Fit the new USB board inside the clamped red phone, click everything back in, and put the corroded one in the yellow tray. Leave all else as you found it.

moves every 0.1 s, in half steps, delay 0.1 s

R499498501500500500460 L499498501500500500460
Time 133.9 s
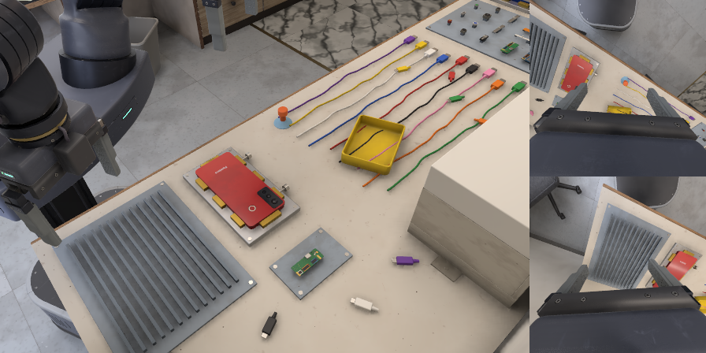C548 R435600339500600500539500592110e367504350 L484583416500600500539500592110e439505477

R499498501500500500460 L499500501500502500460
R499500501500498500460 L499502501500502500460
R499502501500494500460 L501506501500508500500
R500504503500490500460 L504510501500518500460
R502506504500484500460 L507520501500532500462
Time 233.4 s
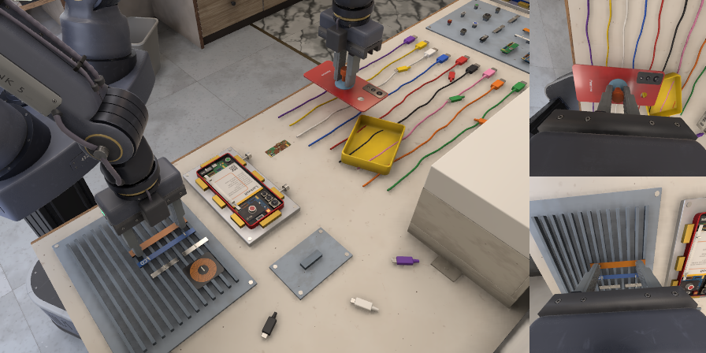C548 R451633348500600500577500564066e403512352 L533620428500600500564500423018e476534475

hold
R497500500500500500494
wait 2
R499494499
R500486500
R500476503500498500500
R502470504500494500500
R509478511500482500500
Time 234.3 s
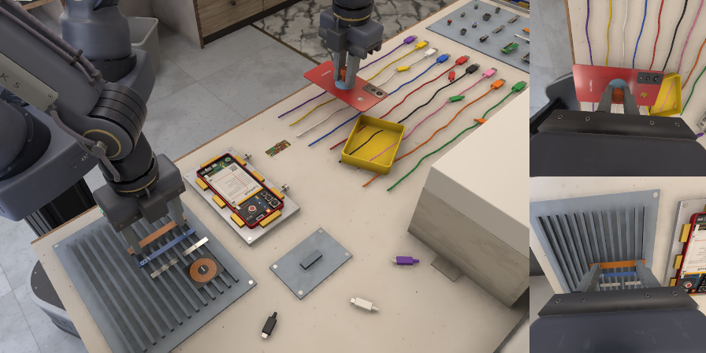C548 R451630348500600500577500564066e401511352 L533620428500600500564500423018e476534475

R516488518500470500500
R528496529500452500500
R537498537500434500500
R546500545500418500500
R552500553501408499500
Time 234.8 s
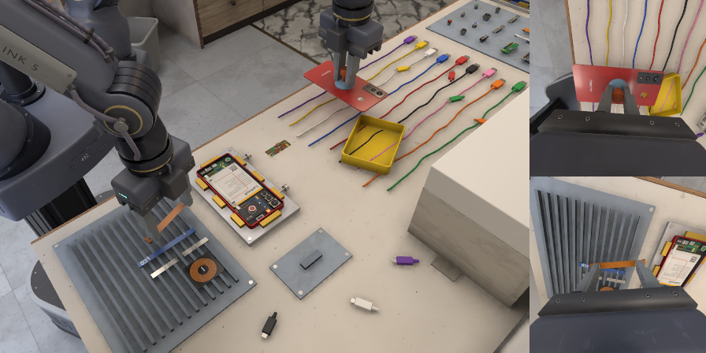C548 R458627355500600500542501591066e405513352 L533620428500600500564500423018e476534475

R556500557501400499500
R553498554500404500500
R549498550500412500500
R543500542501424499500
R530500530501444499500
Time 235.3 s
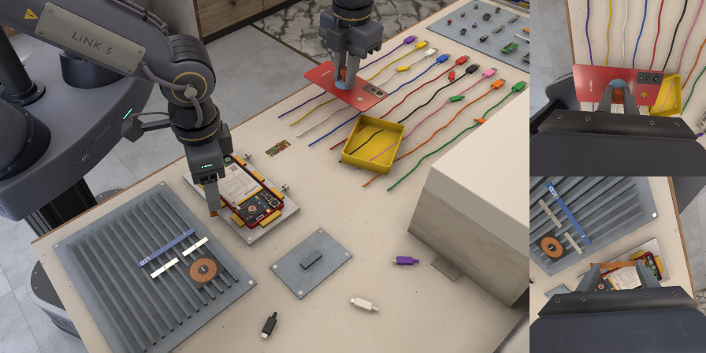C548 R473627369500600500459500591066e415520351 L533620428500600500564500423018e476534475

R519502520500462500500
R510508512500478500500
R505514507500488500500
R501512501
R499508499
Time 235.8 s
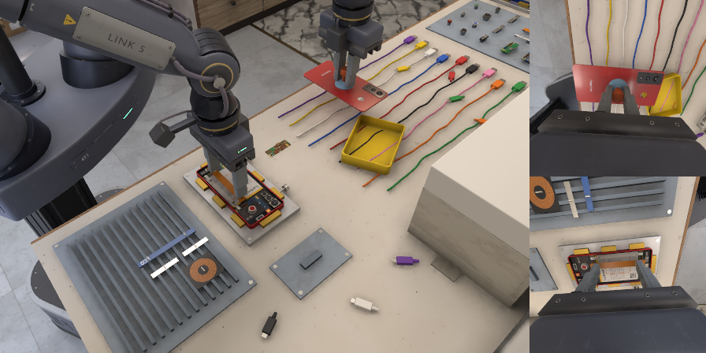C548 R477630373500600500436500577066e419523351 L533620428500600500564500423018e476534475

hold
R497500500
hold
hold
R497504500
R499508499
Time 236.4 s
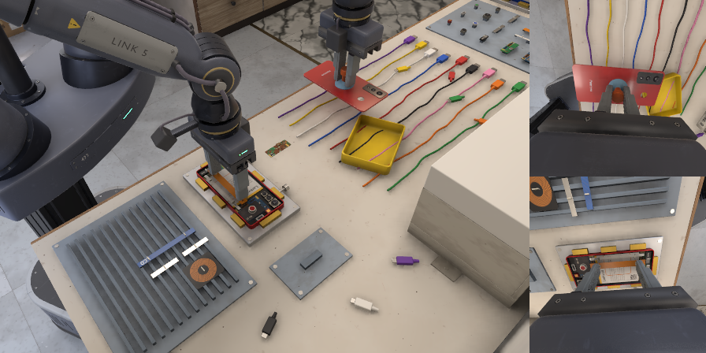C548 R477631373500600500436500577066e420523351 L533620428500600500564500423018e476534475

R499512499
R500512500
R497514500
R499518501
hold
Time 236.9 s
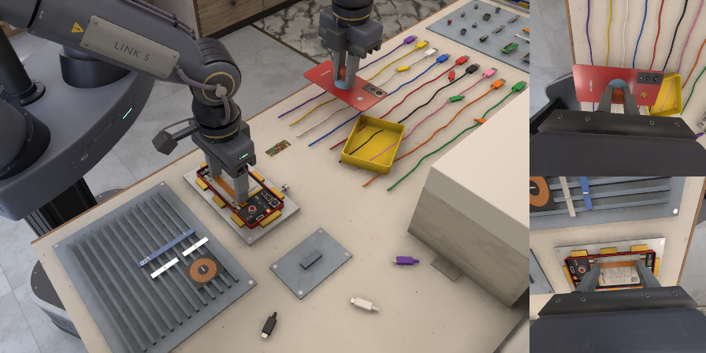C548 R477632373500600500436500577066e421524352 L532620428500600500564500423018e476534475

hold
R497510500
R497502500
R499498501
R499496501
hold
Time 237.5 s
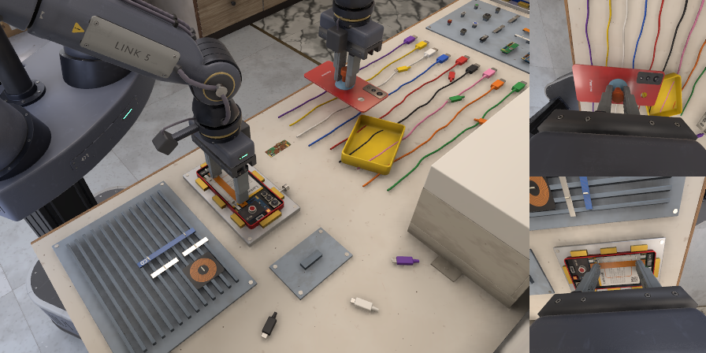C548 R477632373499600500436500577066e420524352 L533620428500600500564500423018e476535475

hold
hold
R499496501501500499510
R499496501501500499509
R499496501500500500500
hold
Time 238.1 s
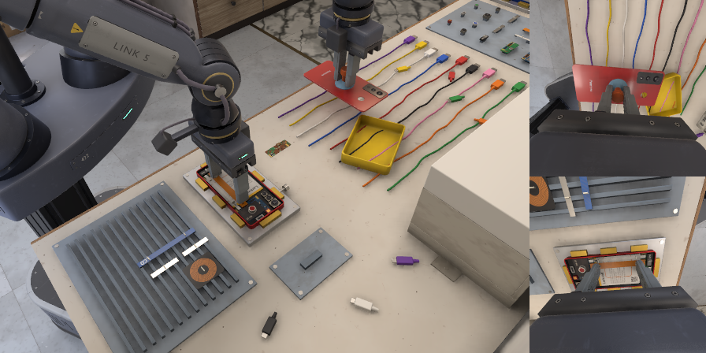C548 R477632373500600500436500577076e420523352 L533620428500600500564500423018e476534475

hold
hold
R499496499
R497488500
R496480499
R494478497500504500500
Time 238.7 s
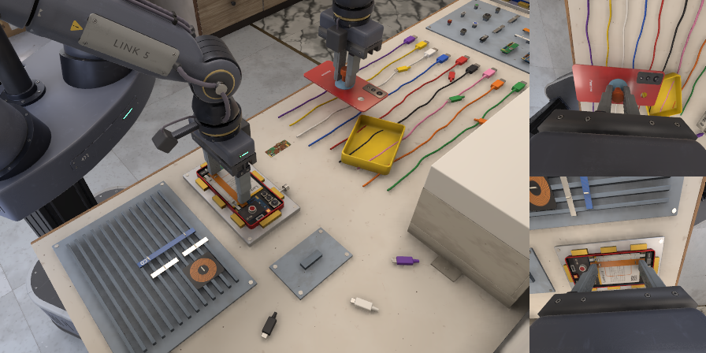C548 R477631373500600500437500577075e420523352 L533620428500600500564500423018e476534475

R493482490500512500500
R488490484500524500500
R479494473500540500500
R469498463500558500500
R461498451500574500500
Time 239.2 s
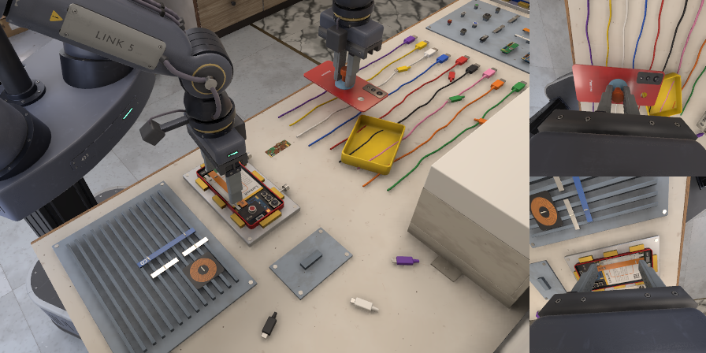C548 R474627369500600500456500590075e414519351 L533620428500600500564500423018e476534475

R454500441500588500500
R449500434500598500500
R448498433500602500500
R451498438500596500500
R457498447499582501500
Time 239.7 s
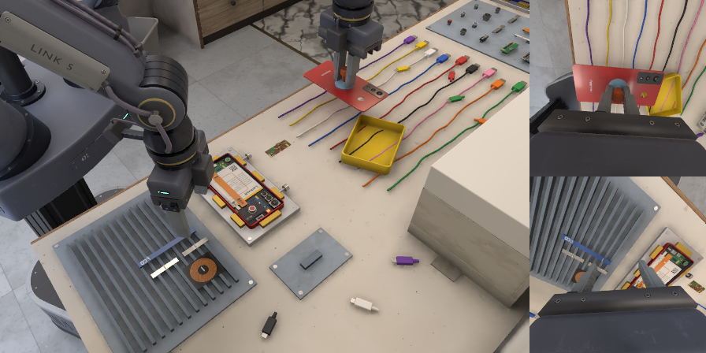C548 R461627352500600500539500592075e405513351 L533620428500600500564500423018e476534475

R466500458499566501500
R475500469500548500500
R484500482500528500500
R490502491500516500500
R496504496
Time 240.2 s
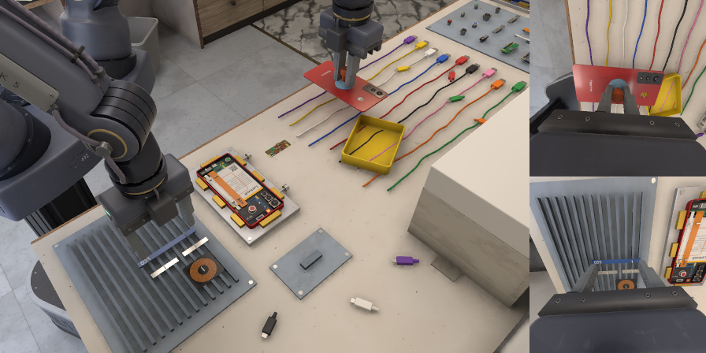C548 R455628344500600500576500565075e401511351 L533620428500600500564500423018e476534475

R497504497
R497504500
R499502501
hold
hold
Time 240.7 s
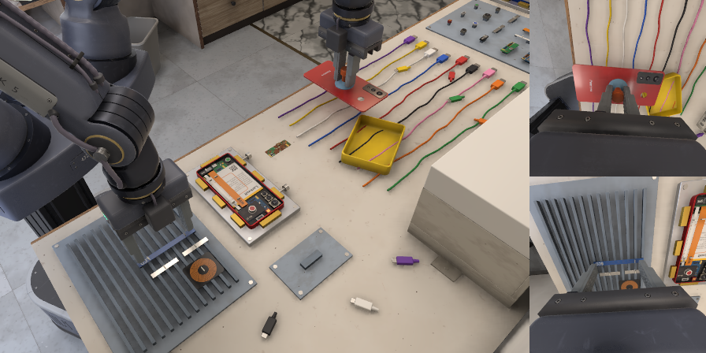C548 R454629343500600500577500563075e402512351 L533620428500600500564500423018e476534475

R499510501
R499522501
R497520500
R497512500
R497504500499502499500
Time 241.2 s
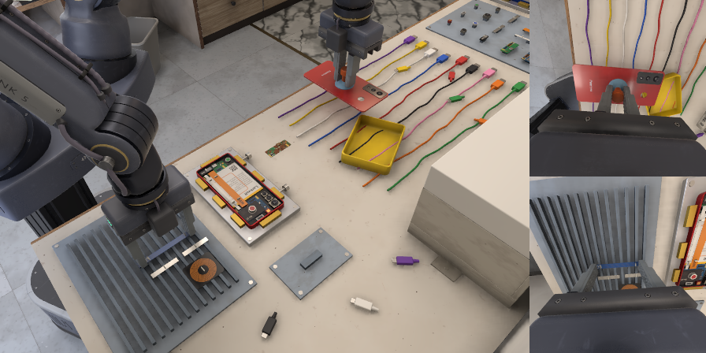C548 R454633344500600500577500564075e405513350 L533620428500600500564500423018e476534475

hold
R499498501500500500500
R500498500500500500487
R500500500500500500500
hold
hold
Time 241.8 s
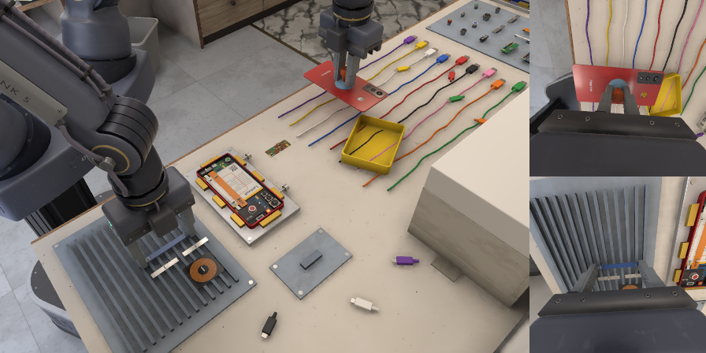C548 R454633344500600500578500563071e405513351 L533620428500600500564500423018e476534475

hold
hold
R497500500500500500494
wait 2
R497494500
R499486501
R500474503500498500500
R503470506500492500500
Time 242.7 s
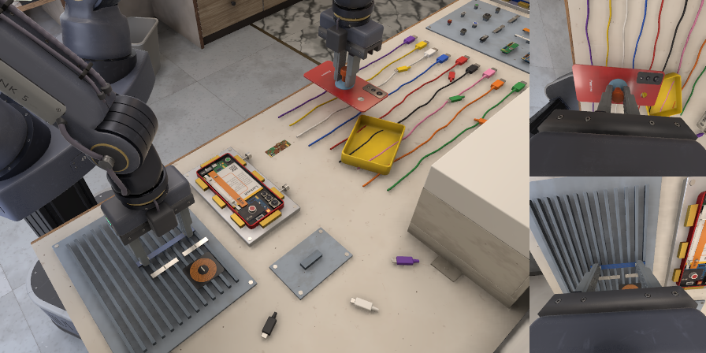C548 R454632344500600500578500563066e404513351 L533620428500600500564500423018e476534475

R508478512500482500500
R515490522500470500500
R526496534500452500500
R536498547500434500500
R546500559500418500500
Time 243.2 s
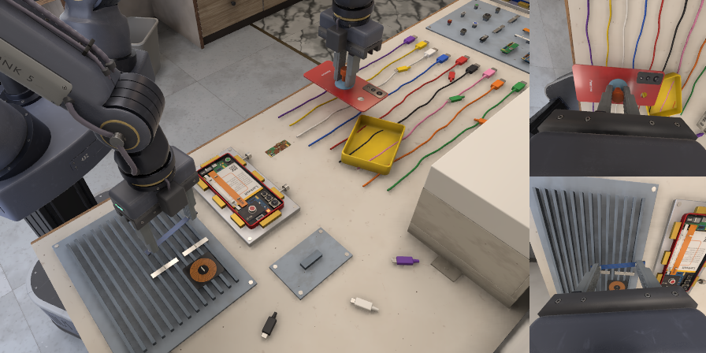C548 R458627348500600500561500579066e404512351 L533620428500600500564500423018e476534475

R551500569500406500500
R553498570501402499500
R553498570501400499500
R545500560501412499500
R539500552501426499500
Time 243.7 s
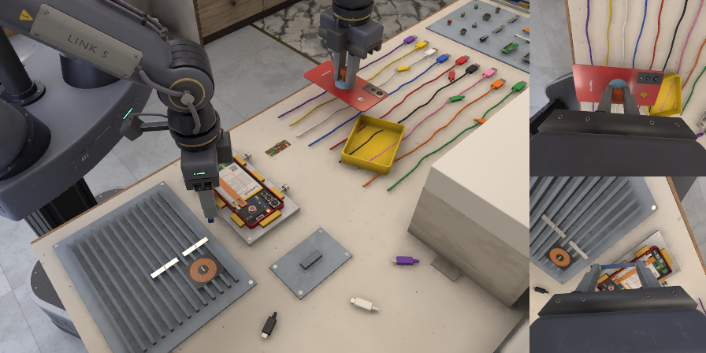C548 R472627365500600500481500598066e413518352 L533620428500600500564500423018e476534475

R530500541500444500500
R520502529500460500500
R511508515500476497500
R503514506501490499500
R500512503500498500500
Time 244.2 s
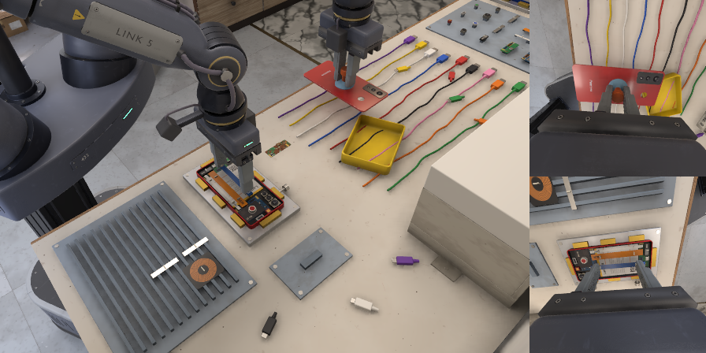C548 R480628375500600500438500578066e420523353 L533620428500600500564500423018e476534475

R499508501
hold
hold
hold
hold
R499504499
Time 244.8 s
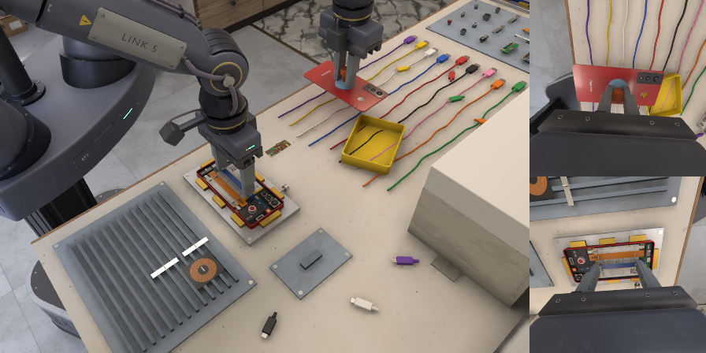C548 R480631375500600500437500578066e421524353 L533620428500600500564500423018e476534475

R499508499500498500500
R499512499
R499512499
R497514500
R497518500
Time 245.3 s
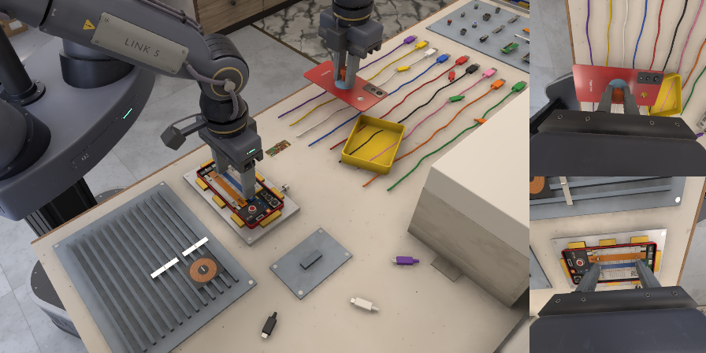C548 R480632375500600500436500577066e422525353 L532620428500600500564500423018e476534475

hold
hold
R497508500
R497500500
R497498500
R497496500
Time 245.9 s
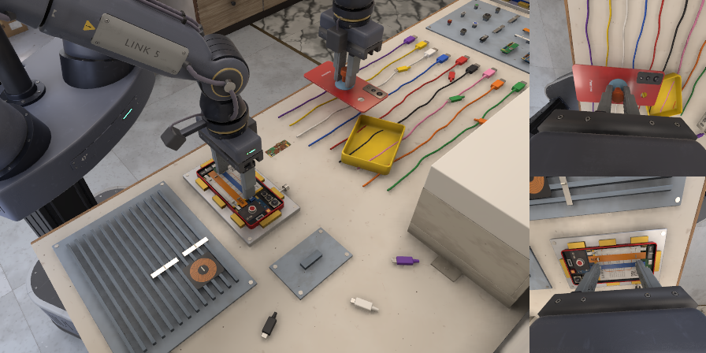C548 R480632375500600500436500577066e422525353 L533620428500600500564500423018e476535475

hold
hold
R497496500500500500510
R497496500500500500509
hold
hold
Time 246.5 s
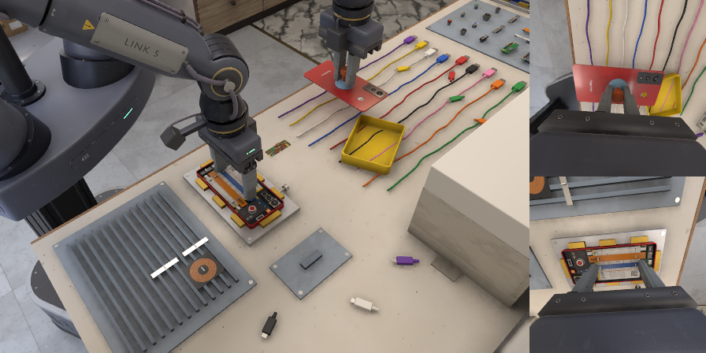C548 R480632375500600500436500577076e422524353 L533620428500600500564500423018e476534476

R500498500
R500492500
R499484499500502500460
R494478492500508500460
R487478482500520497460
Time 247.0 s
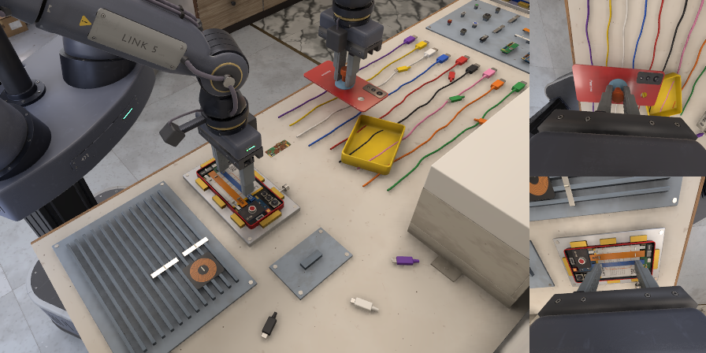C548 R480629375500600500438500579047e421523353 L533620428500600500564500423018e476534475

R473486459500546492463e464476486
R462492435500572489500
R451496414498590487500
R445498406499600486500
R441498399499608483500
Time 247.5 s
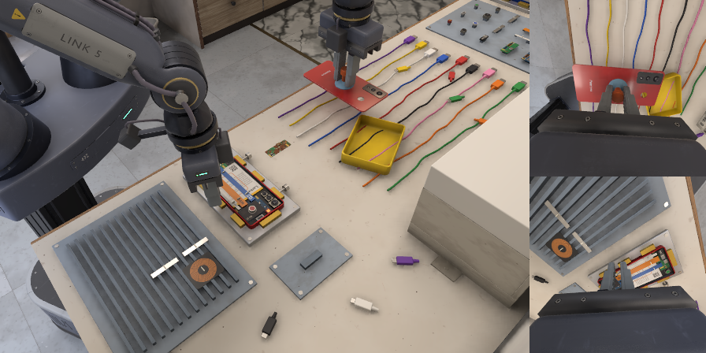C548 R469627357509599496501504600009e408514351 L533620428500600500564500423018e476534475

R442498401498608485500
R445498409498598487500
R453500424498582487500
R467504448498558490500
R482504472498532496500
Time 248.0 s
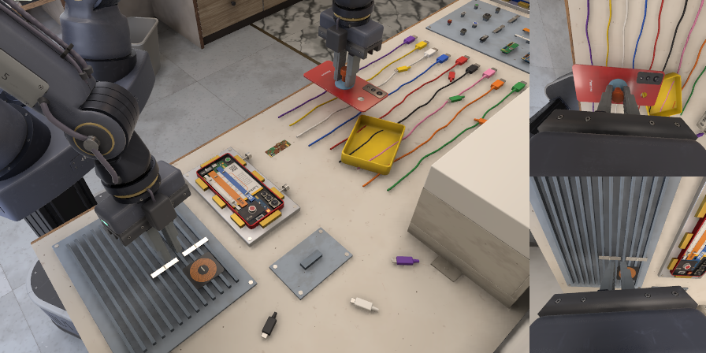C548 R457628336514598485571500570009e400510353 L533620428500600500564500423018e476534475

R493506490500512500500
R497506497
hold
hold
hold
R500512500
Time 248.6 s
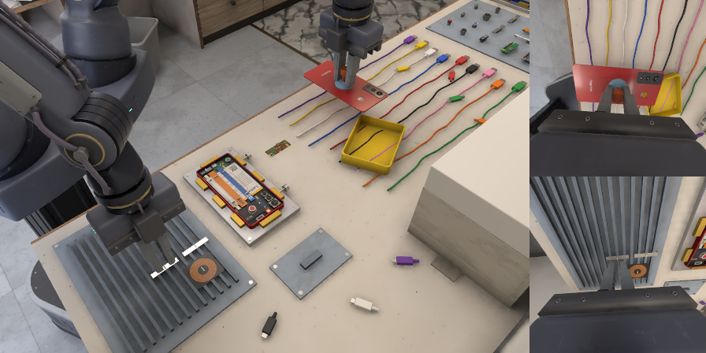C548 R456629334513598484577500564009e400510354 L533620428500600500564500423018e476534475

R500522500
R497520500
R497512500
hold
hold
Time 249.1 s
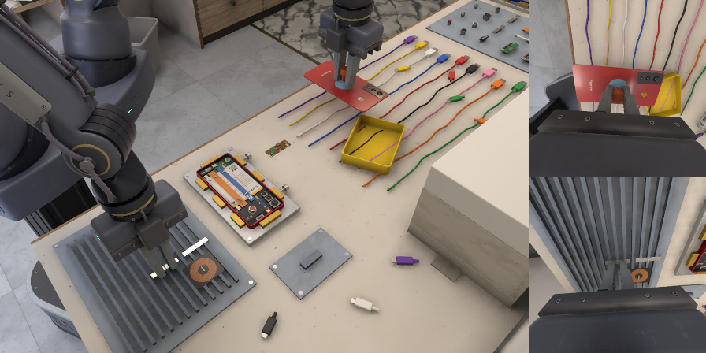C548 R456633334513598484577500564009e404511354 L533620428500600500564500423018e476534475

hold
R499500501500500500491
hold
hold
hold
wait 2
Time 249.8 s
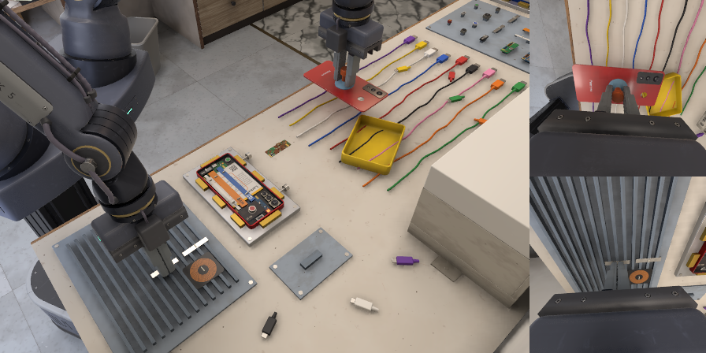C548 R456633334513598484577500564000e404511354 L533620428500600500564500423018e476534475

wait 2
R499494501
R499484501
R502474510
R505468521
R513476550
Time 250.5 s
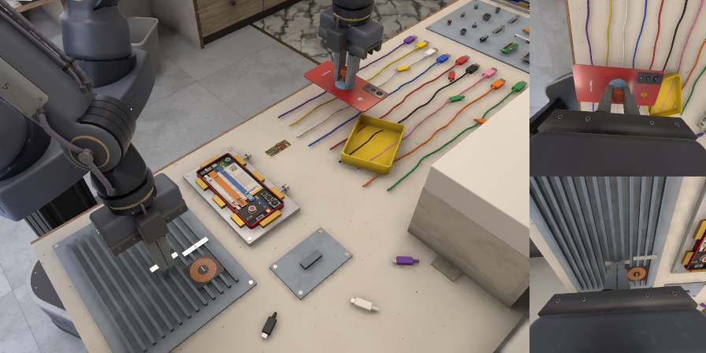C548 R456630335513598484577500564000e402510354 L533620428500600500564500423018e476534475

R523488578
R528496596
R531498605
R531500608
R532500610
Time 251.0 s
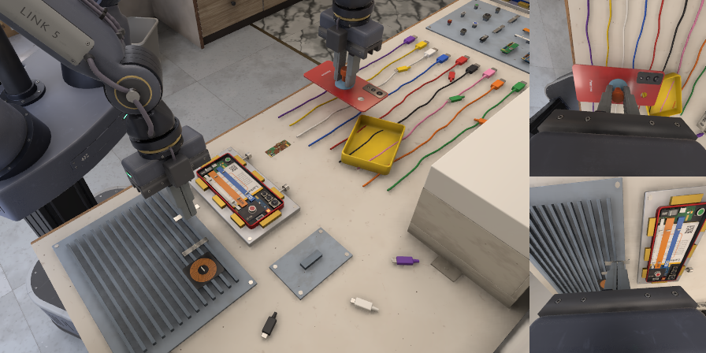C548 R464627361513598484577500564000e407509369 L533620428500600500564500423018e476534475

R530500601
R525502588
R517506559
R508510532
R503510511
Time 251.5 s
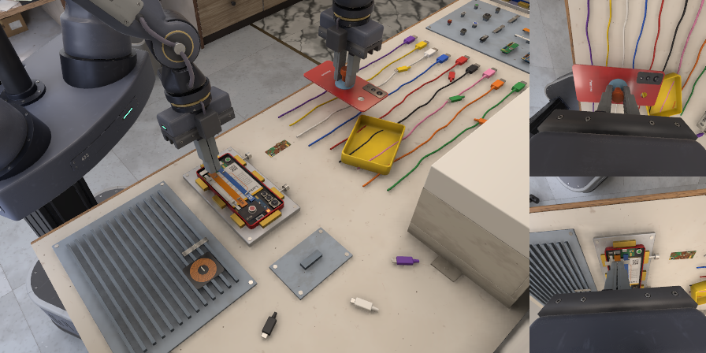C548 R471628380513598484577501564000e412511380 L533620428500600500564500423018e476534475

R500508503
hold
hold
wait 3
R497498497
hold
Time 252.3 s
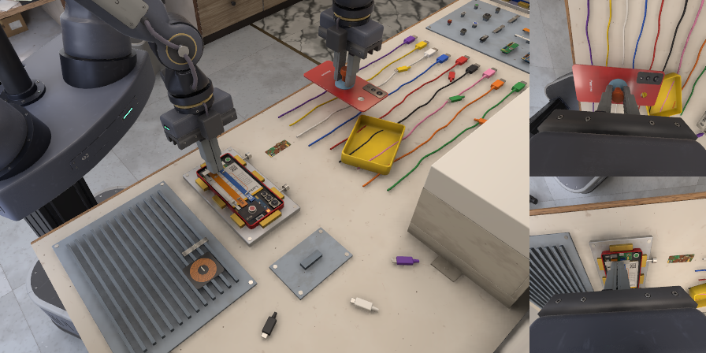C548 R471630381513598484577500564000e413512382 L533620428500600500564500423018e476534475

hold
hold
R497504500
R497510500499502499500
R499512499
R497512500500500500500
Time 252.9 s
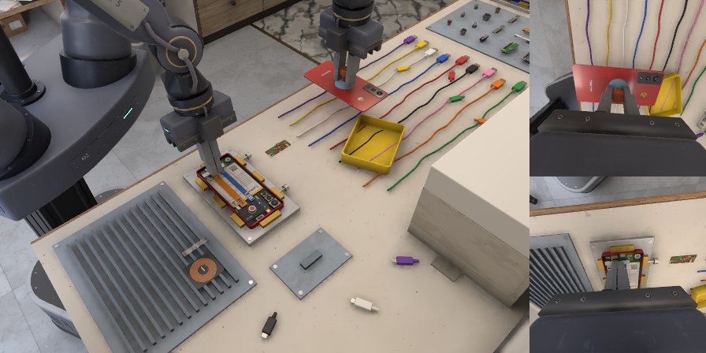C548 R471632381513598483577500563000e414513383 L533620428500600500564500423018e476534475

R499512499
R499516499
hold
hold
R499508499
R497502497
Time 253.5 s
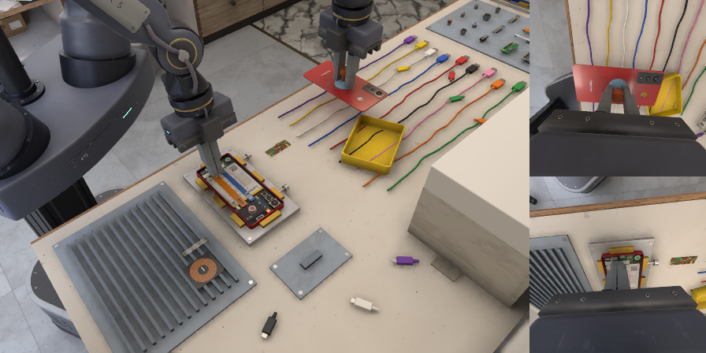C548 R471632381513598484577500563000e415513383 L532620428500600500564500423018e476535475

R499498499
R499496499
hold
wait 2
R499496499500500500510
hold
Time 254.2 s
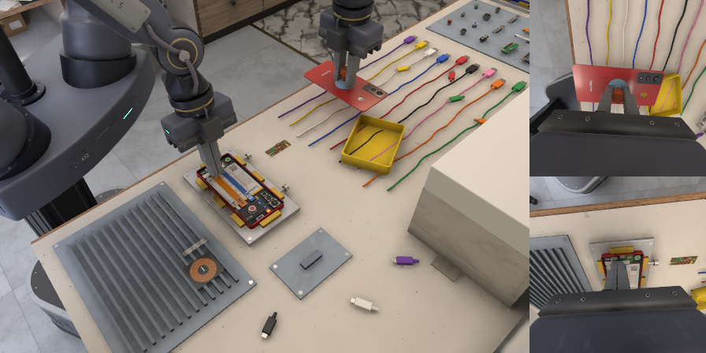C548 R471632381513598484577500563000e415513382 L533620428500600500564500423018e476534475

hold
hold
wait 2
R497496500
R497488500
R497482494
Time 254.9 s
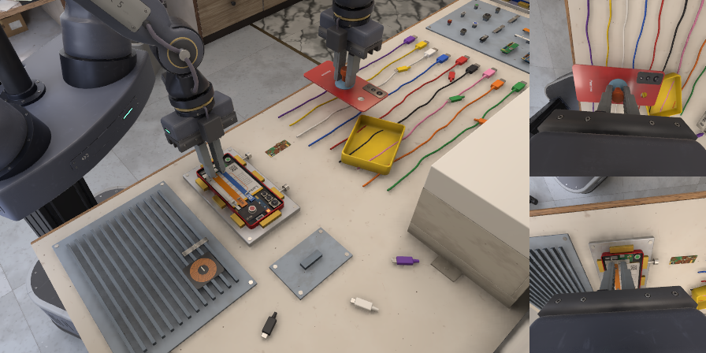C548 R471631381513598484577500563010e414512382 L533620428500600500564500423018e476534475

R495480485503500500500
R493484461504500504500
R487492431507500507500
R485496407512500508500
R481500393515500511500
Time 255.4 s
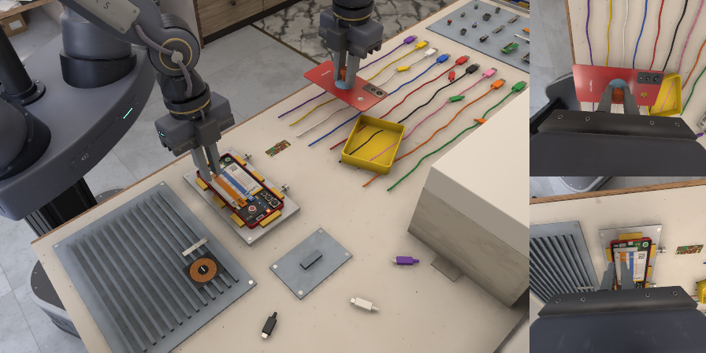C548 R469627370510599488577500563010e411511369 L533620428500600500564500423018e476534475

R483500395513500512500
R483500403512500511500
R487502423509500508500
R491506451506500505500
R493508478
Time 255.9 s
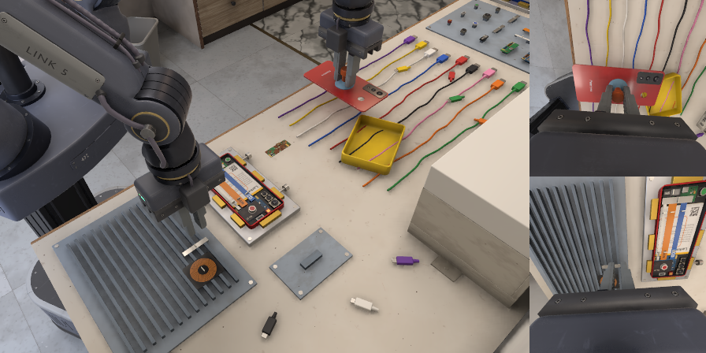C548 R466628347501600499577500563010e409514354 L533620428500600500564500423018e476534476

R495506493
R499504499
hold
hold
hold
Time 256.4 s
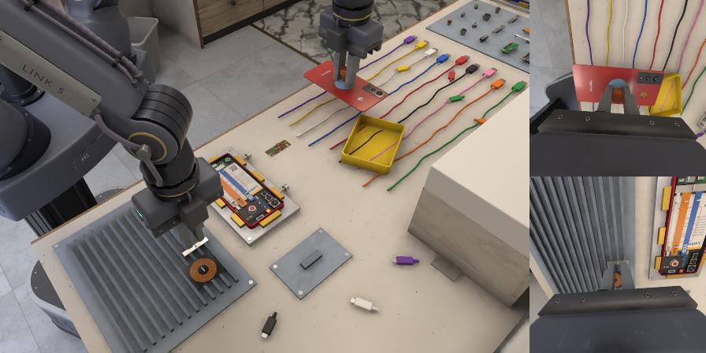C548 R465629344500600500577500563010e410515352 L533620428500600500564500423018e476534475

R499510501
R499522501
R497522500
R497512500
R497504500
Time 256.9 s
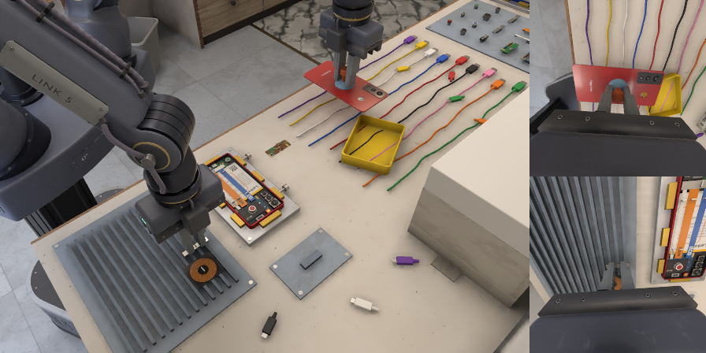C548 R465633344500600500577500563010e412517352 L533620428500600500564500423018e476534475

hold
hold
R499498501500500500490
R499500501
hold
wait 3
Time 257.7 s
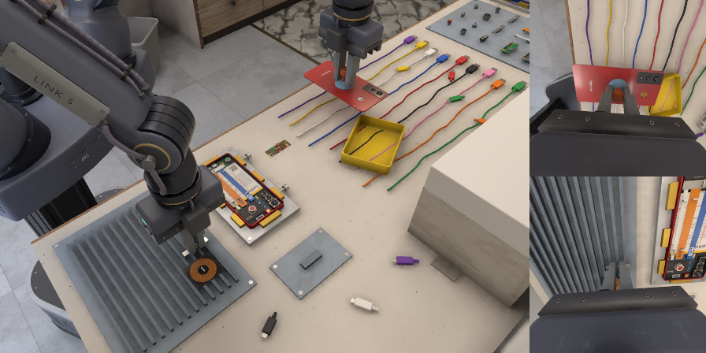C548 R465634344500600500577500563000e412517352 L533620428500600500564500423018e476534475

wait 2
R499494499
R499484501
R506472508
R518466519
R540476542e515506514
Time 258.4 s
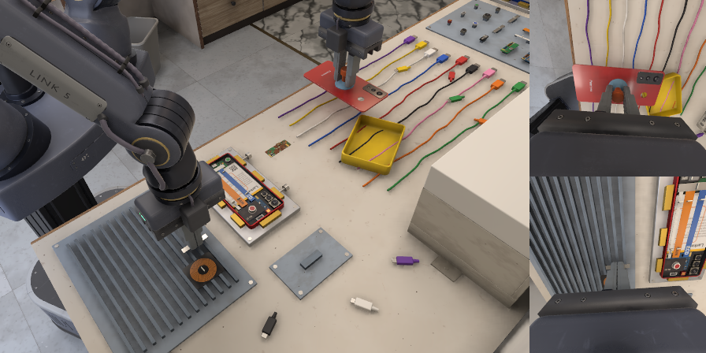C548 R466630345500600500577500563000e411516353 L533620428500600500564500423018e476534475

R561488564e538518524
R573496575e551524536
R568500571
R546508550
R527514530501500499500
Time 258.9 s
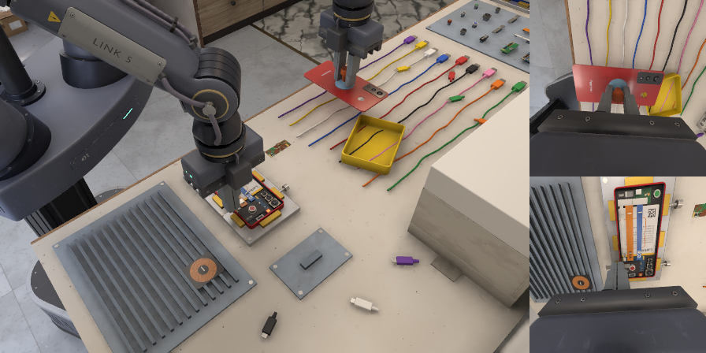C548 R483628362500600499577501563000e422521361 L533620428500600500564500423018e476534475

R509512511
R500508503
hold
hold
hold
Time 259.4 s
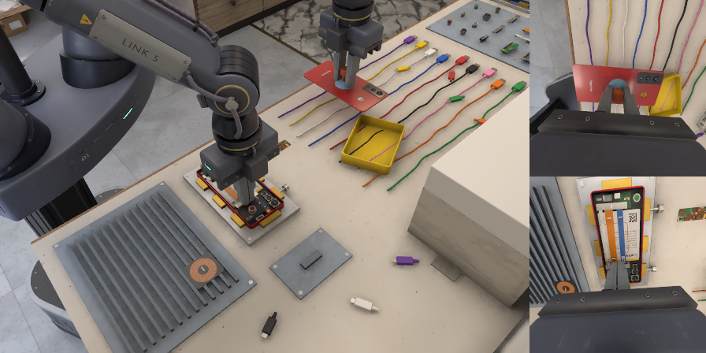C548 R485630364500600500577500563000e423522361 L533620428500600500564500423018e476534475

R499504499
R499508499
R499512499
R497512500
R497512500
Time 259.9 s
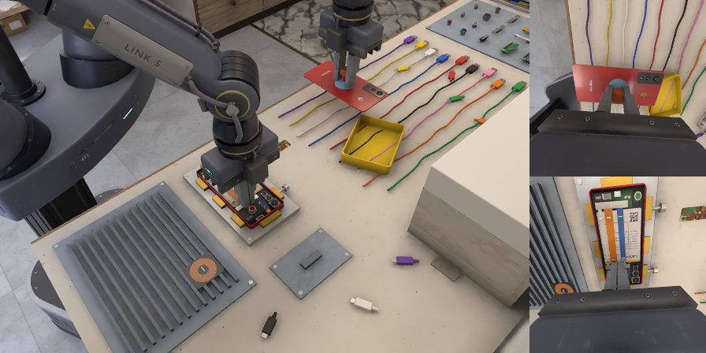C548 R485632364500600500577500563000e424523361 L533620428500600500564500423018e476534475

R497516500
R499514499
hold
R499508499
R499502499
R499498499
